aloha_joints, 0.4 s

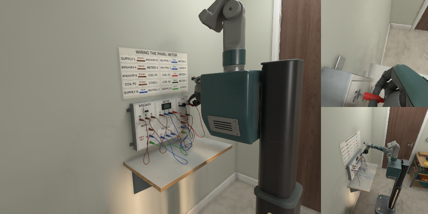R joints 66 71 -51 95 -111 87 -49, 588 -395 281, 54 47 -70, -5 -81 -58, 1, tips 19 35 106, 19 57 108, 6 45 62, -10 43 56, -22 42 51. Torso joints 721. Base. Camera -235 580 474, 76 -63 -15, -64 -76 -6
[1.155, 1.237, -0.887, 1.661, -1.939, 1.516, -0.862, 0.01, 0.019, 0.035, 0.106, 0.019, 0.057, 0.108, 0.006, 0.045, 0.062, -0.010, 0.043, 0.056, -0.022, 0.042, 0.051, 0.721, 0.000, 0.000, 0.000]

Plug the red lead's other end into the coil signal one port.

[1.134, 1.229, -0.886, 1.677, -2.003, 1.442, -0.773, 0.00, 0.021, 0.058, 0.092, 0.024, 0.036, 0.093, 0.006, 0.046, 0.062, -0.011, 0.043, 0.055, -0.022, 0.042, 0.051, 0.721, 0.000, 0.000, 0.000]
